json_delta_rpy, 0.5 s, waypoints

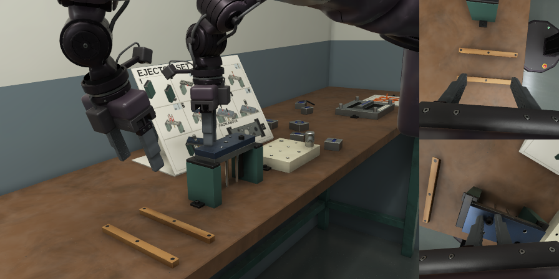R 525 32 132, 0 0 -100, 44 -90 0, 19. L 481 264 164, 0 -34 -94, -100 0 0, 75. Base. Camera -15 655 375, 63 -72 -29, -76 -65 -4

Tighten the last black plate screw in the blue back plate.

{"right": {"position": {"x": -0.8, "y": 0.4, "z": 0.0}, "rotation": {"roll": 0.0, "pitch": -0.4, "yaw": 63.9}}, "left": {"position": {"x": 0.2, "y": 0.1, "z": 0.1}, "rotation": {"roll": 0.4, "pitch": 0.2, "yaw": -0.1}}, "base": {"forward": 0.0, "left": 0.2, "turn_left": 0.0}}
